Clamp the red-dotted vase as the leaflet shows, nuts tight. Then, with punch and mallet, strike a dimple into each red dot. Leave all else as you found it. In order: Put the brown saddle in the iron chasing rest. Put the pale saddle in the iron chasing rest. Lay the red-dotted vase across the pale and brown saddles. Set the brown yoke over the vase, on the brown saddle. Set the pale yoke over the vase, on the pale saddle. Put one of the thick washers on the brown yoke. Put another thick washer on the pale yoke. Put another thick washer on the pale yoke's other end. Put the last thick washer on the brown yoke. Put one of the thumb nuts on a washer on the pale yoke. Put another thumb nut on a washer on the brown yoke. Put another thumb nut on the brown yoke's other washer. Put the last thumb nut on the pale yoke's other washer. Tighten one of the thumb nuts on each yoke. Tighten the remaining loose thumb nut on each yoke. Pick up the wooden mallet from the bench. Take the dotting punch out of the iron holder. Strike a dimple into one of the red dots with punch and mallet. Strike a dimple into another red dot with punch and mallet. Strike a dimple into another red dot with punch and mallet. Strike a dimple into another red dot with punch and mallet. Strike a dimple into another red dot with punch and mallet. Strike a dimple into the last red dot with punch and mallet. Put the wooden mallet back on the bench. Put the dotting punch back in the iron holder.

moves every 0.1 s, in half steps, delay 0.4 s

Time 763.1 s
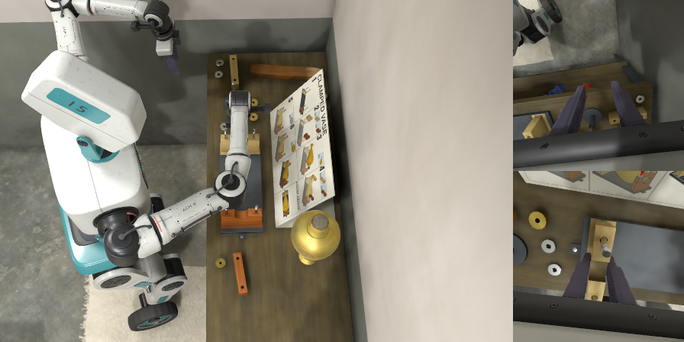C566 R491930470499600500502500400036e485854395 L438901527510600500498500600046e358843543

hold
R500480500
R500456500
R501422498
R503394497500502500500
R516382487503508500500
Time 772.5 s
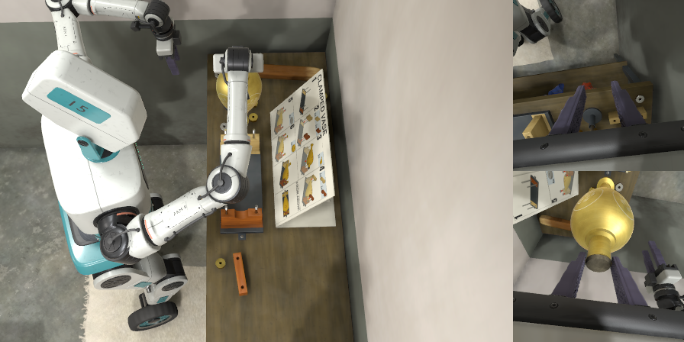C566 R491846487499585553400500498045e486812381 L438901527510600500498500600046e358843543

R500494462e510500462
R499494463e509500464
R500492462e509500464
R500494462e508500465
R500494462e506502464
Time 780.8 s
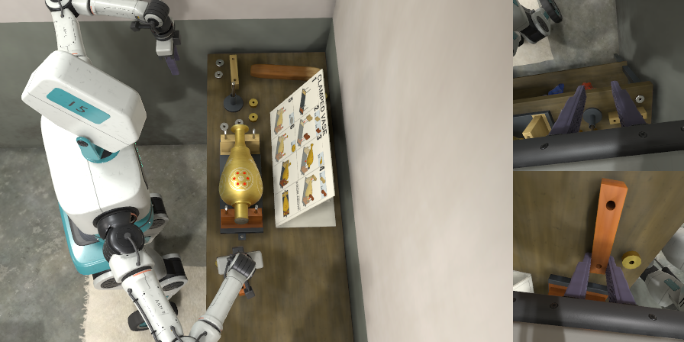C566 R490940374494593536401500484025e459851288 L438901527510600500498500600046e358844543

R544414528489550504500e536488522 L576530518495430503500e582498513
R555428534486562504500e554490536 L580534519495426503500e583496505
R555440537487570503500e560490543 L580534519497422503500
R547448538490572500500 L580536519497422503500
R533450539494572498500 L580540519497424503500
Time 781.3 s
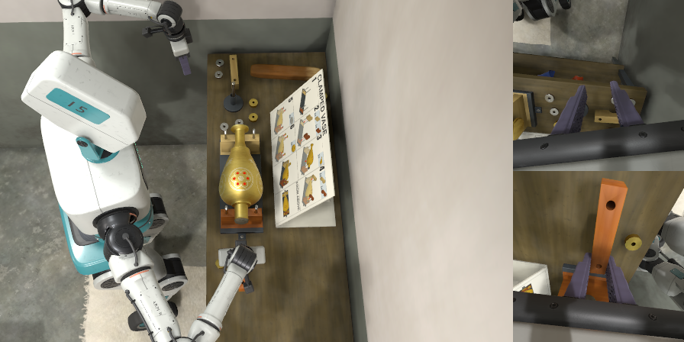C566 R494923376499594533400498502025e462848289 L450906530506600500460503591043e374844546

R520448542495572496500 L580544519499424502500
R503448544498572493500 L577550519500426503500
R486448546501570493500 L571556517500432503500
R473450545505570491500e546466573 L550552512500452500500
R466458545506570489500e546466583 L526540506501474498500
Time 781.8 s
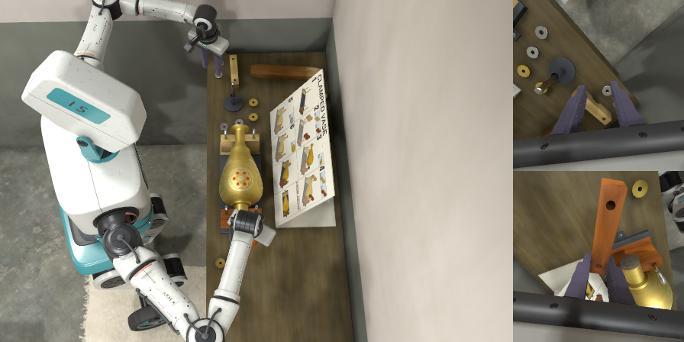C566 R506909385514597521418499557025e475845299 L470915534502600500412502548043e394845545

R467476540506562489500e540478587 L510522503501490498500
R472496534508550491500e530490574
R482518522505532494500
R491528511503516497500
R496522502 L500498500500500500500
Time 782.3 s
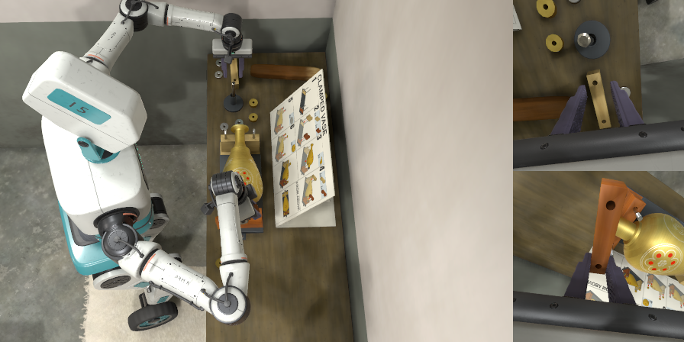C566 R502896397531595507471503596025e489838318 L485928537499600500400499498043e411850539

hold
R500500500502500501500 L500500500
hold
R502498501
R510498503
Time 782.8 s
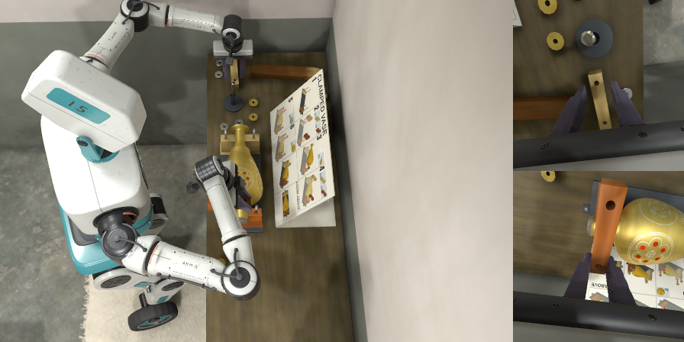C566 R498899403538593501498500600025e494839330 L486929537500600500400500496043e411850539

R520498504
R533500504
R541502507
R532508505
R516514503500500500500
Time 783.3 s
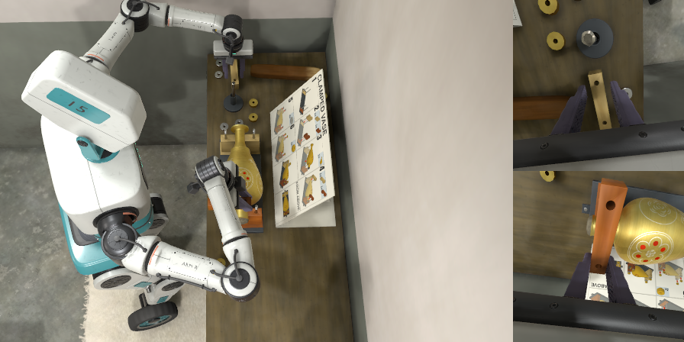C566 R499899403537593501498500600025e494839330 L486929537500600500400500496043e411850539

R504514501
R503512500
R500512500
R498512499
R500512500
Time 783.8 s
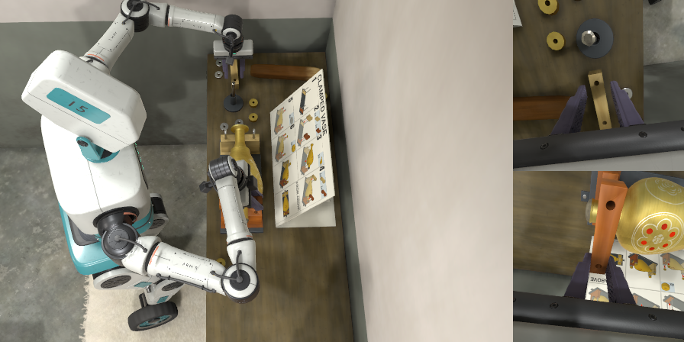C566 R507901404537593501498500600025e493841329 L486929537500600500400500497043e411850539

R500510500
R502508504
R503506505
R503502505
hold
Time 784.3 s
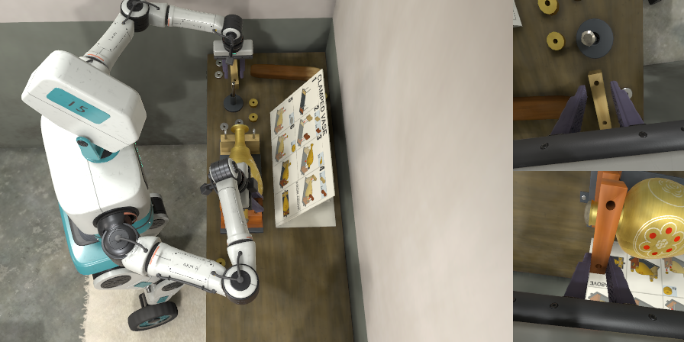C566 R507904404537593501498500600025e494843329 L486929537500600500400500496043e411850539

hold
R500502503
R498506499
R498512499
R498518499
R498522499
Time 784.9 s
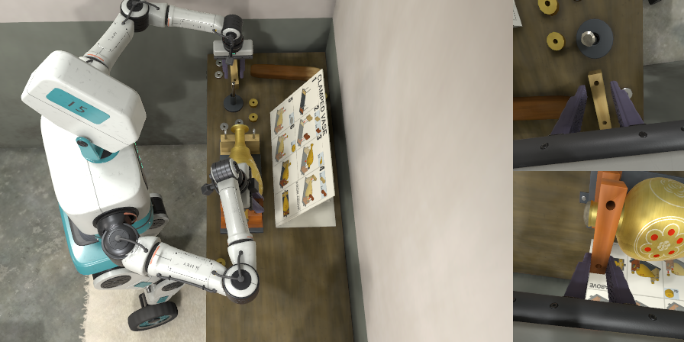C566 R507905404537593500498500600025e494843330 L486929537500600500400500497043e411850539

R500524500
R500526500
R500528500e500506500
R500524500
R500514500500500500511
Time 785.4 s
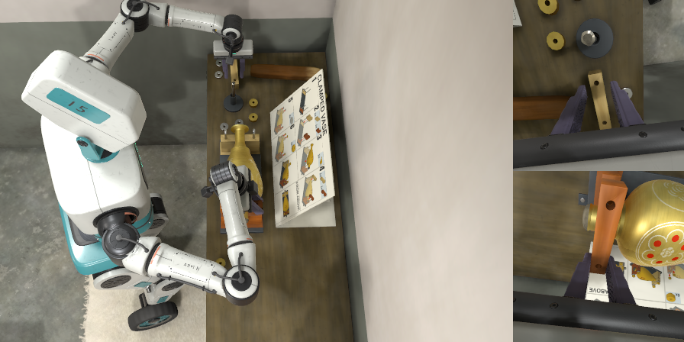C566 R507910404537593501498500600025e494846329 L486929537500600500400500496043e411850539

R500510500
R500506500
hold
hold
hold
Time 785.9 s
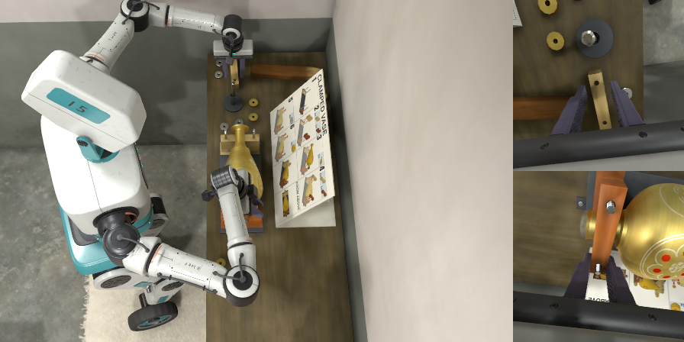C566 R507916404537593501498500600027e494848329 L486929537500600500400500496043e411850539

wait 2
L503512497500496500500
L505524494500494500500
L503534493500494500500
L503536497
L500532500
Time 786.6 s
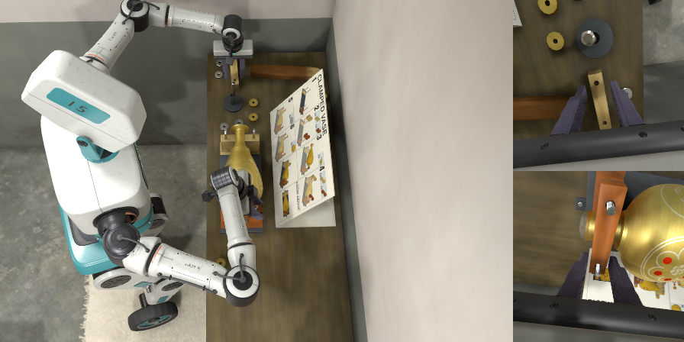C566 R507916404537593501498500600036e494848329 L486930537500600500400500495043e412851539

L500526500500500500460
L500516500500500500460
L500506500500500500460
hold
L500500500500500500475
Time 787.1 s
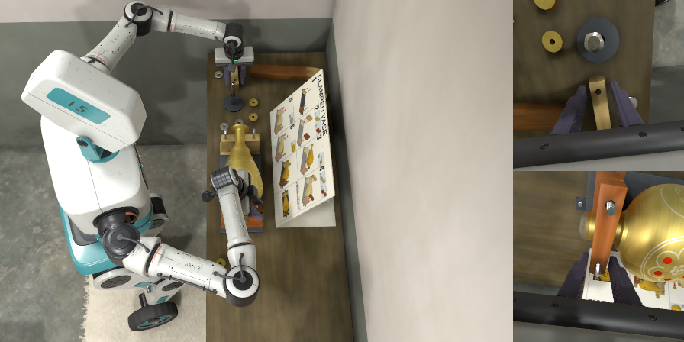C566 R507917404537593501498500600036e494848329 L486938536500600500400500493043e413854538

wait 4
R500482500 L500482500
R500462500 L501460498
R501434498 L503426497500498500500
R503418493499500502510 L505398494500494500500
R514426470499500504500 L513384487500488500500
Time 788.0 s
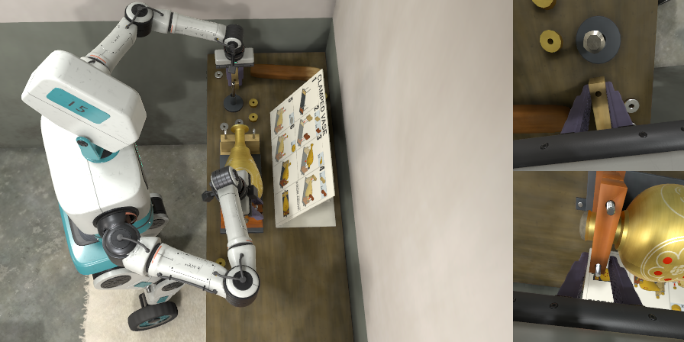C566 R507917404537593501498500600036e494848329 L486940536500600500400500493025e413855538

R528448443501500506500 L523386475500478500500
R542474416499500507500 L542402454502464501500e543456478
R545496397498500509500 L556426440502450501500e563464466
R531510386500500510500 L562458427500436500500e566478460
R507514380500500510500 L558482416500428500500e564486456
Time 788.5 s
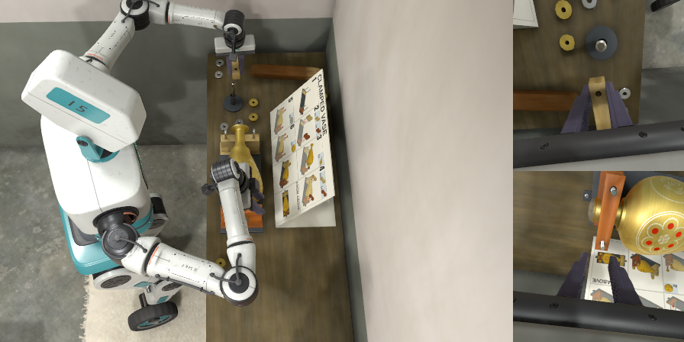C566 R508900401536593501497500600043e492840326 L488918535500600500401500488025e413847539

R483512381500500510500 L540492406500426500500
R465512384498500512500 L522494402501426498500
R453512393497502510500 L507492400500426497500
R450512403498502509500 L495492395498426499500
R460508429499500507500 L485494398500430500500
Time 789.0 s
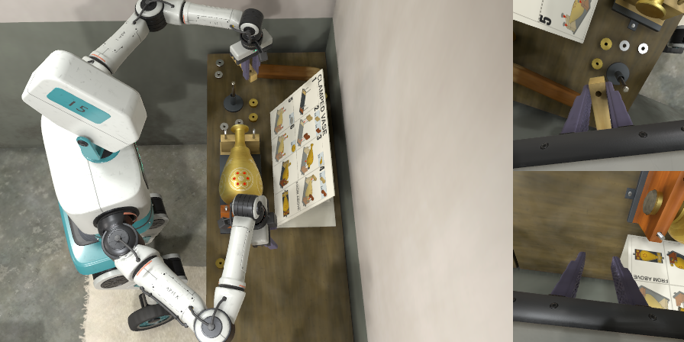C566 R516898373528596501497499600046e476841300 L502901517499600500419499441025e428839530

R474504456 L480494404500434500500
R488502480 L483496429499450502500
R497502495 L488498454499468502500
L495500478499484502500
hold
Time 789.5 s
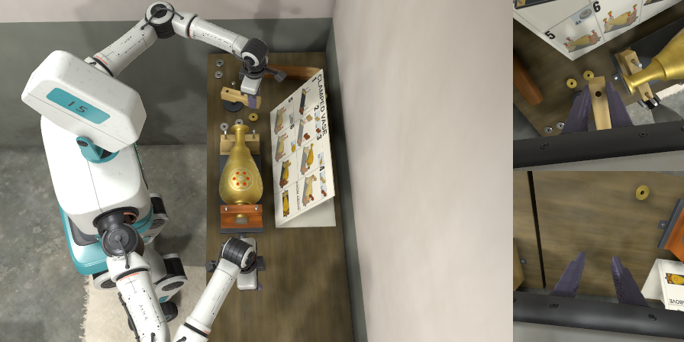C566 R504901346520598501498499600046e450843283 L502899488500600501475501403025e435837523

hold
hold
hold
L503498493
L507496482
